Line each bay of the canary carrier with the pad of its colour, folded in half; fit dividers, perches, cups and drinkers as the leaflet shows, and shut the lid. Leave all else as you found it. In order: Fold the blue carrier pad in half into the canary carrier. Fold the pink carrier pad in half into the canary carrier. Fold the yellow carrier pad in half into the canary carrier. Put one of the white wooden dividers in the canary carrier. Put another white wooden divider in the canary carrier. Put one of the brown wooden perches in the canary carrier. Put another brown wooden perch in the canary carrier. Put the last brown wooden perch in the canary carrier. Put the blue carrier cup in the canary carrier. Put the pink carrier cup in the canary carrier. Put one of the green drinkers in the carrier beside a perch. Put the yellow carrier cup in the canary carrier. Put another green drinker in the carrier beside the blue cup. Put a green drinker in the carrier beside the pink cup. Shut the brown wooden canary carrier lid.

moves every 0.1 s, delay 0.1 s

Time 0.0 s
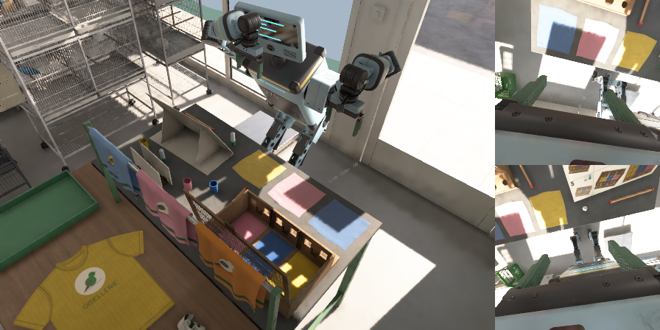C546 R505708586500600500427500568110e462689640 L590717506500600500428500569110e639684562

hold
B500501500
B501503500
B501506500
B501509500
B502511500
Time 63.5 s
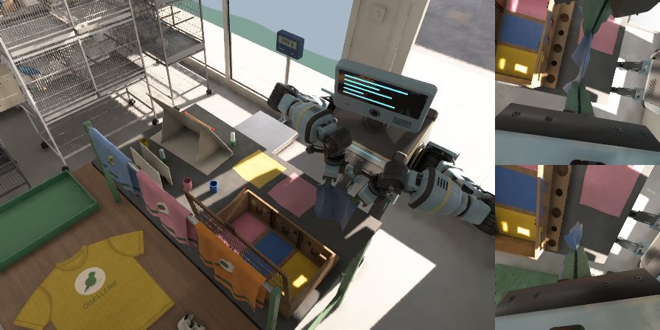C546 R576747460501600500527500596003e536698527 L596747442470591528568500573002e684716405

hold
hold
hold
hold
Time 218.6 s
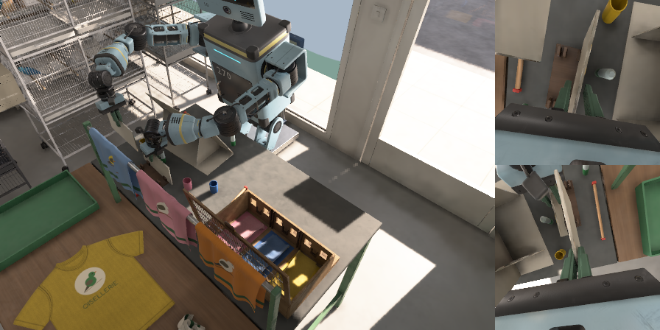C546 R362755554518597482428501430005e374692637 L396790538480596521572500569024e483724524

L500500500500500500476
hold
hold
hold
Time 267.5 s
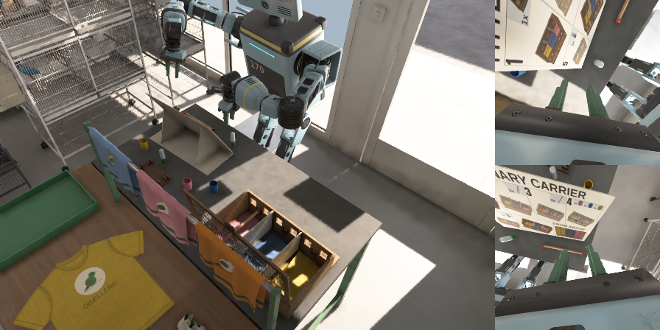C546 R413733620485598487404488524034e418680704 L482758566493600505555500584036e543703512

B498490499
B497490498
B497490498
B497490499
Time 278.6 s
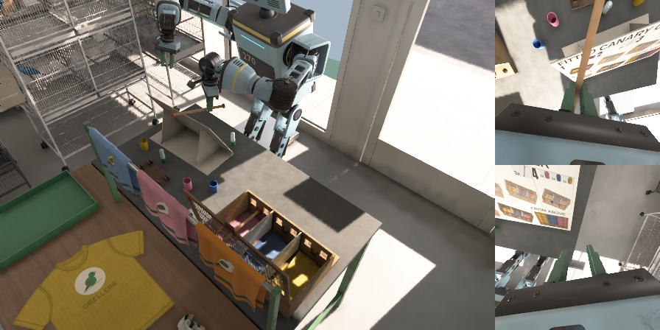C546 R403733641485598487404488526034e410680725 L462735557491600497469500595011e536695529

hold
B502500504
B509502514
B519504529
B529506543
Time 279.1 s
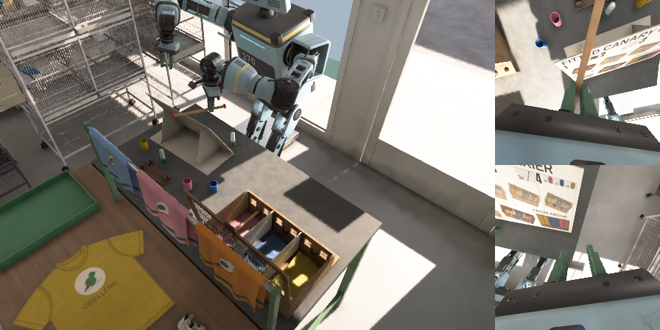C546 R402733636485598487404488524034e407680722 L464734555491600496467501594011e537695528

L498503496 B536508555
B542510564
B544510569
B545510570
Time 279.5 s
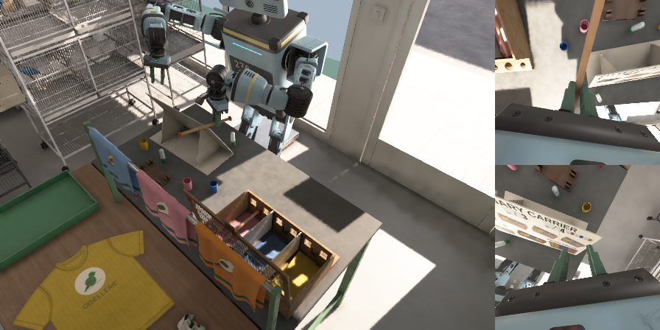C546 R398733599488598485401488506034e390680689 L472735530492600495451500587011e549695518

B543510567
B539510561
B534508553
B526506540
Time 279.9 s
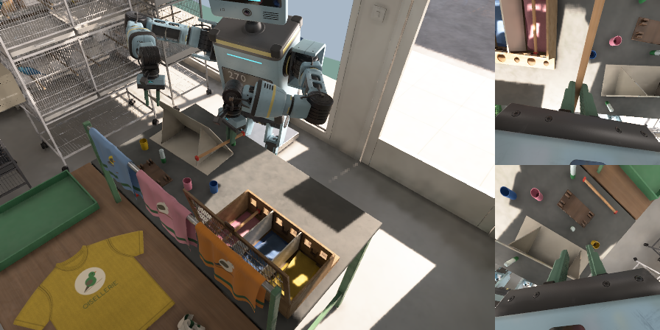C546 R401733558491598483402488486034e375680643 L488735504493600494434500575011e566695508

B516503525
B507501511
hold
hold
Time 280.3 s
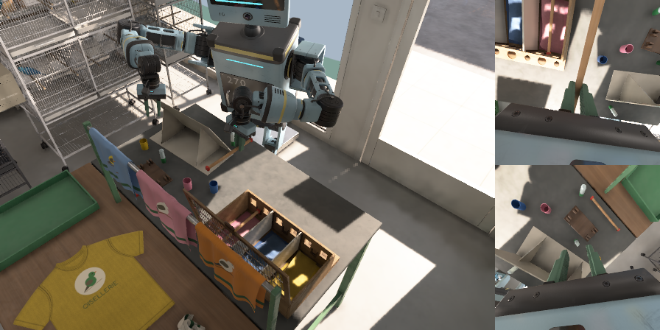C546 R404733544492598482403488480034e372680623 L495735497494600494430500571011e574695505

hold
hold
hold
hold
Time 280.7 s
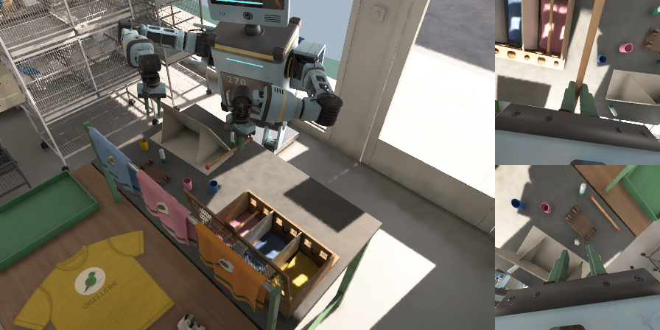C546 R404733545492598482403488480034e372680624 L495735498494600493430500571011e574695506

hold
R492505499500498500500
R482511497501496500500
R473517497502493501500
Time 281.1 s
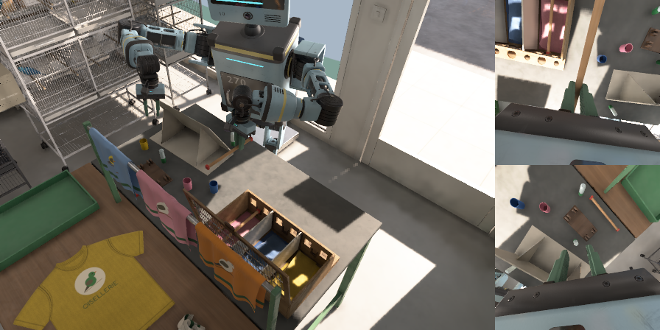C546 R402734545492598482403488478034e372681624 L495735498494600493430500571011e574695506

R468520496502491501500
R465522496501491501500
R465522495501491501500
R465522495502491501500
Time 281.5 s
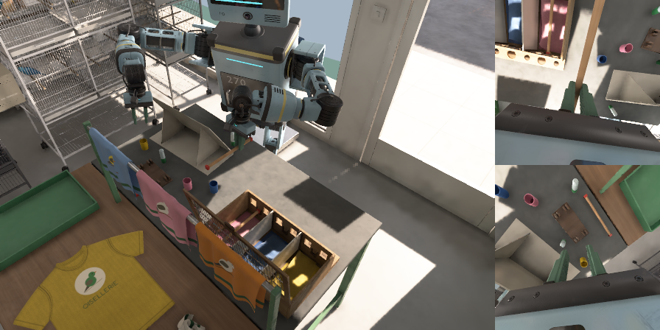C546 R388743543494598484407488465034e370686626 L495735498494600493430500571011e574695506

R465522495502492501500e499507499
R464522496502491501500e499507498
R465522496501491501500e500506494
R465523496502491501500e500508493
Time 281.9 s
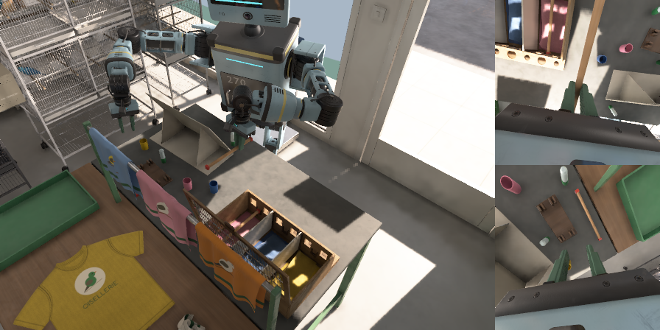C546 R372753541495599486413489452034e369690625 L495735498494600494430500571011e574695505

R466521494501491501500e501508490
R470527494502492500500
R474528492502492500500
R483535492502493499500
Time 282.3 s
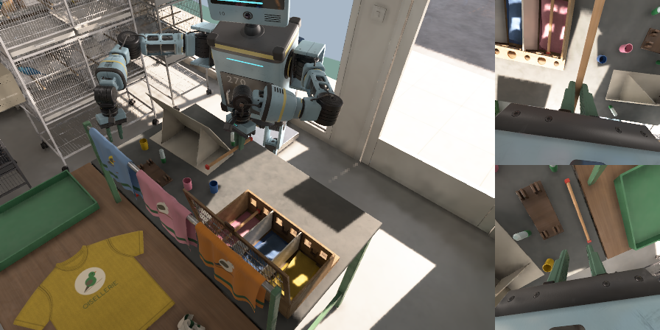C546 R358764538497599488420491441034e370694621 L495735498493600493430500571011e574695506

R489538490502495498500
R493539490502496498500
R494540489502496498500
R494539490502496498500e511521473
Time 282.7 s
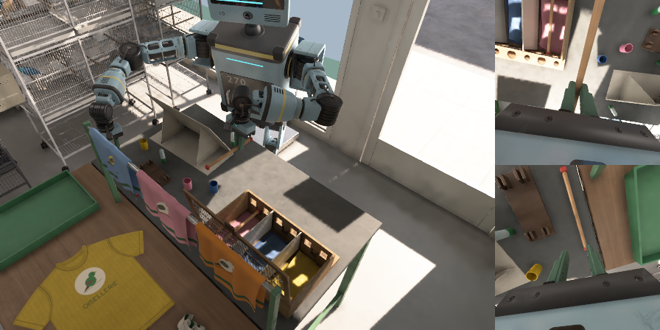C546 R354781534501600492425496435034e372702611 L495735497494600493430500571011e574695506

R495538490502496498500e513522472
R495530492501497499500
R497521495501498499500
R498509497
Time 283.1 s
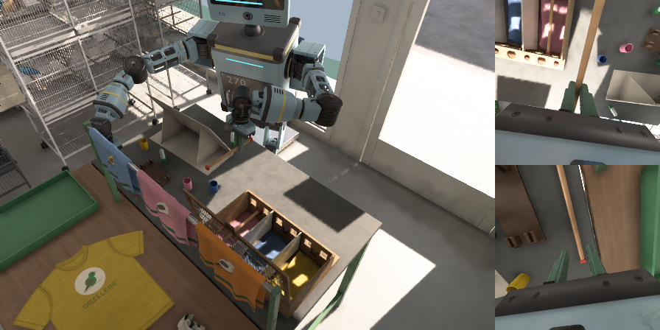C546 R351796530505600495428500430034e378712600 L495735497494600494430500571011e574695505

hold
hold
hold
hold
Re500495498
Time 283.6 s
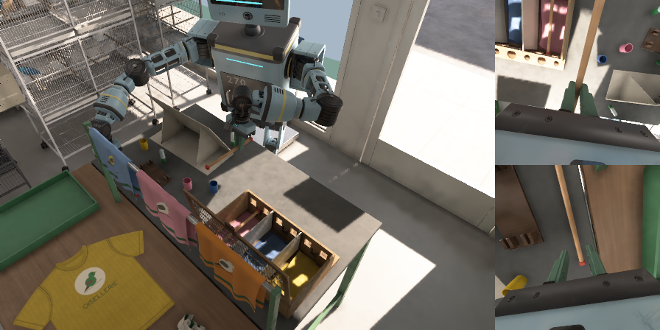C546 R351797529505600495428500430034e379714597 L495735498494600493430500571011e574695506

Re501492496
Re502491495
Re502491495
R500500500500499500500e502491494
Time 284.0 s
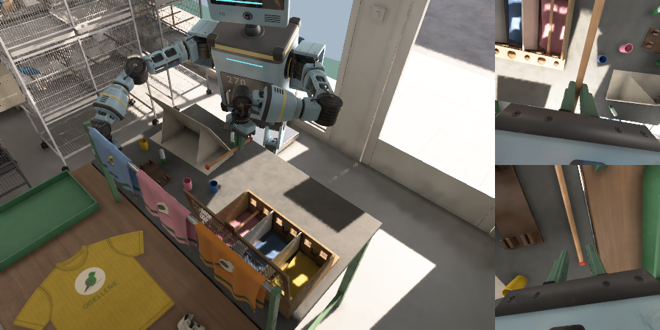C546 R351797529505600495428500430034e380712596 L495735498494600493430500571011e574695506

Re503492494
Re503493495
hold
hold
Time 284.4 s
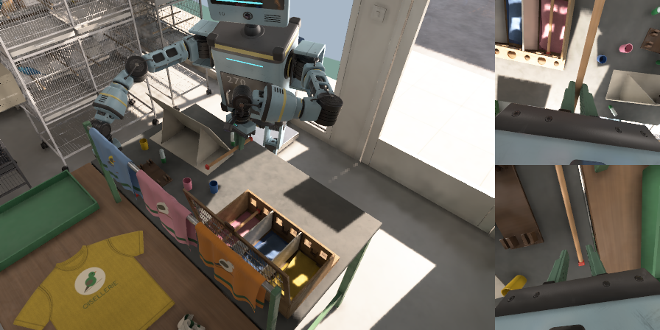C546 R351797529505600495429500430034e381708593 L495735498494600493430500571011e574695506

hold
R500500500
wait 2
R500503500
R500508500
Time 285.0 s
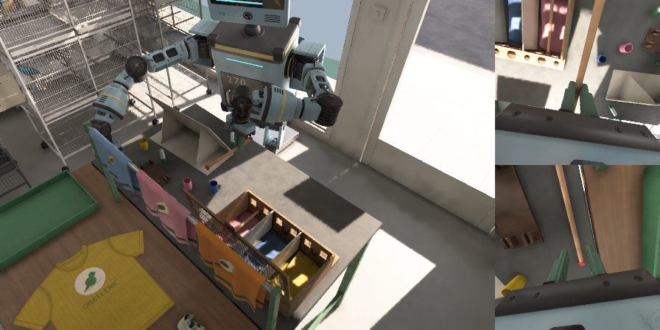C546 R351797529505600495429500430034e381708593 L495735498494600493430500571011e574695506

R500512500
R500515500500501500500e502515500
R500516500e502518501
R500517502e503518500
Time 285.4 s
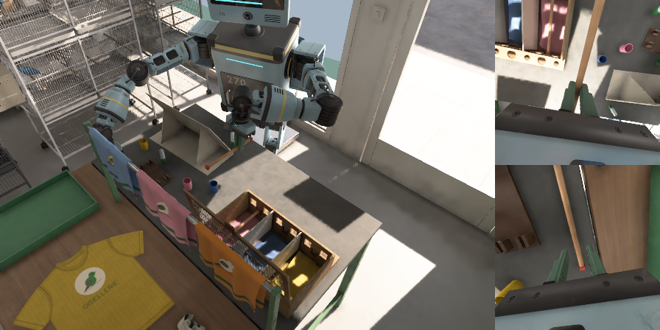C546 R351803529505600495428500430034e382712593 L495735497494600494430500571011e574695506

R500516500
R500516500
R500513500
R500509500
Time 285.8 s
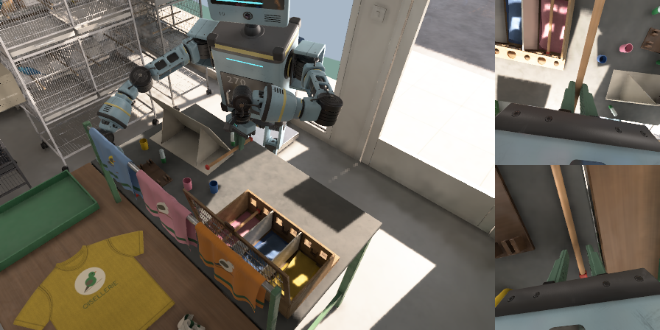C546 R351809530505600495428500430034e384720592 L495735498494600493430500571011e574695506

R500505500
hold
hold
R500501500
R500502501500500500466
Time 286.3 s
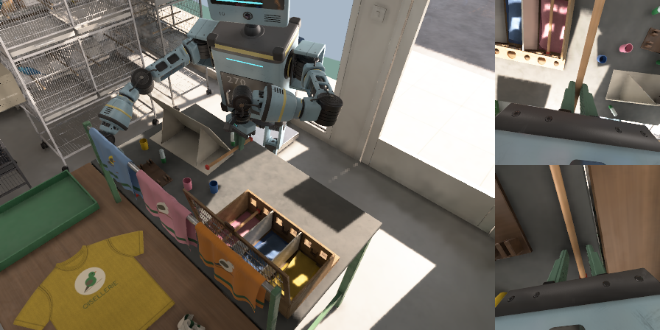C546 R351812530505600495428500430034e385722591 L495735498494600493430500571011e574695506

hold
R500500500
hold
hold
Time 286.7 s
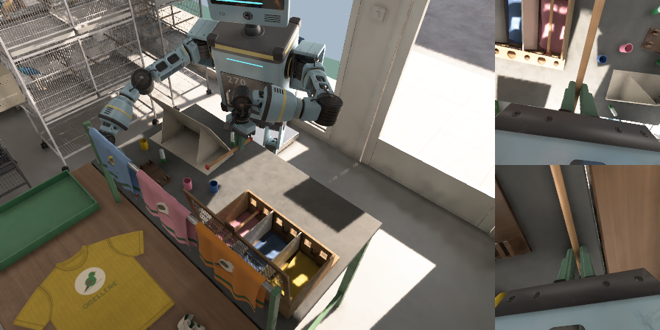C546 R351812530505600495428500430011e385722591 L495735498494600493430500571011e574695506

hold
R501490500
R501478500
R500467501
R501461502
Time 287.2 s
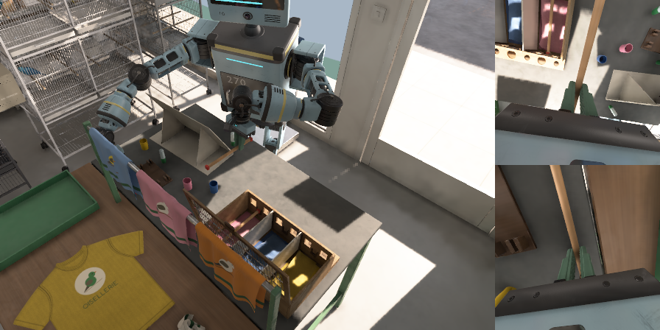C546 R351808530505600495428500430011e383718593 L495735497494600493430500571011e574695506

R501457501e489468512
R502457501500501499500
R505458504500502499500
R508459508500504500500e489478523
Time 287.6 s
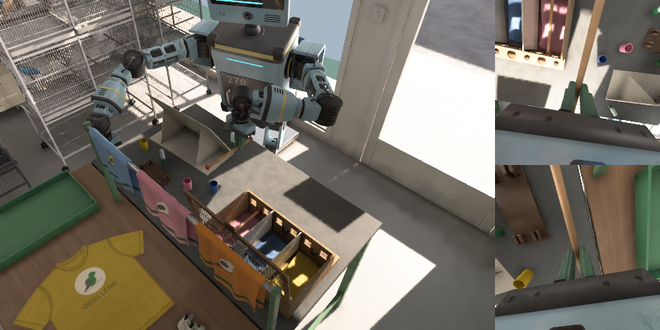C546 R352787531505600495427500431011e377705599 L495735497494600494430500571011e574695506

R512460513500507500500e488479528
R515463516500509499500e490478528
R517465518500510499500e492478528
R517464518500510500500
